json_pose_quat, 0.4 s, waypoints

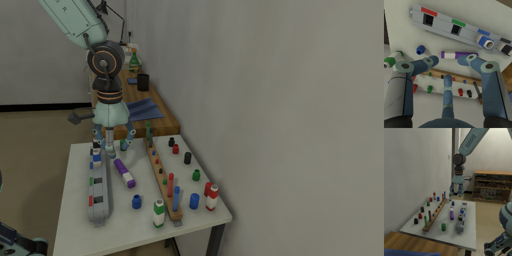R 392 -48 155, 1 3 -100, 20 98 3, 41, tips 0 -28 146, 25 14 146, -25 15 147. Base. Camera 375 -611 519, 36 81 -46, 93 -35 11
{"arm": {"position": [0.392, -0.048, 0.155], "rotation": [0.005, 0.103, 0.995, 0.014], "gripper": 0.041, "thumb": [0.000, -0.028, 0.146], "index": [0.025, 0.014, 0.146], "middle": [-0.025, 0.015, 0.147]}, "base": [0.000, 0.000, 0.000]}

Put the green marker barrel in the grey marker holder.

{"arm": {"position": [0.453, -0.151, 0.136], "rotation": [0.003, 0.419, 0.908, 0.005], "middle": [-0.025, 0.014, 0.147]}, "base": [0.000, -0.001, -0.001]}
